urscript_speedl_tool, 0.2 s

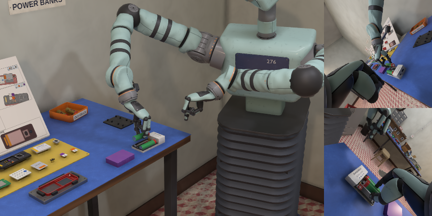R -76 666 1408, -6 100 -2, 73 3 -69, 5, tips 12 27 104, 13 53 105, 6 37 53. L 75 622 1434, -38 91 -17, 83 42 38, 0, tips 18 -37 67, 15 -38 104, 5 -36 62. Base. Camera 1529, 0 38 93, 100 1 0

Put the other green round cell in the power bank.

speedl(in_tool([0.014, 0.000, 0.045, 0.01, -0.21, 0.02]), a=5) # right
rq_move(255) # right
set_thumb([0.000, 0.000, 0.000]) # right
set_index([0.000, 0.000, 0.000]) # right
set_middle([0.000, 0.000, 0.000]) # right
speedl(in_tool([0.000, 0.000, 0.000, 0.00, 0.00, 0.00]), a=5) # left
rq_move(255) # left
set_thumb([0.000, 0.000, 0.000]) # left
set_index([0.000, 0.000, 0.000]) # left
set_middle([0.000, 0.000, 0.000]) # left
set_base([0.000, 0.000, 0.00])
